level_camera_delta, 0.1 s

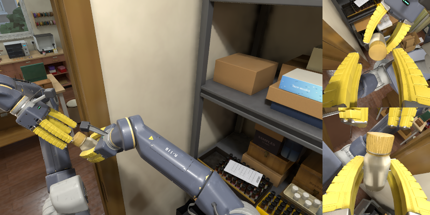R -253 489 545, -70 59 40, 25 -31 92, 48. L -309 427 538, 67 74 8, 23 -9 -97, 69. Camera 2038, -1 51 86, 100 1 0

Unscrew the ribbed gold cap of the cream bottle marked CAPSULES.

R479487500500498500490 L500500500500500500499
